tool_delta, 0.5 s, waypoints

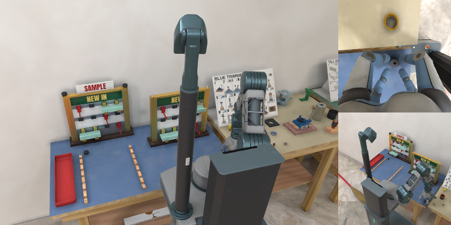R 367 1062 1151, 1 100 0, -50 0 -86, 40, tips 0 -29 157, 30 0 158, 0 30 157, -29 0 157. Base. Camera 1096, 1 55 83, 100 -2 0

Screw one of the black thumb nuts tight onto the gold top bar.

R500500516500500500501t500500501i500500500m500500500r500500500 B500500500
